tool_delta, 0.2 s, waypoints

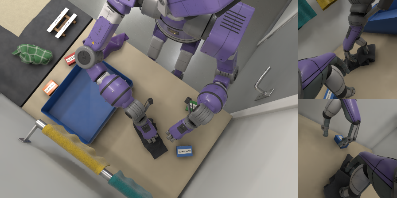R 5 1266 35, -1 100 1, 53 1 -85, 45, tips 15 17 124, 21 77 125, 4 77 125, -12 77 122. L 124 1218 37, 0 100 0, 78 0 62, 40, tips 15 -19 124, 21 -75 125, 4 -75 125, -12 -75 122. Base. Camera 1302, 0 99 15, 100 0 0

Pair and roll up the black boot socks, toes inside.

R499508500496500501499t500500500i500501500r500499500 L500500500500500500499t500500500i500499500m500500500 B500500500
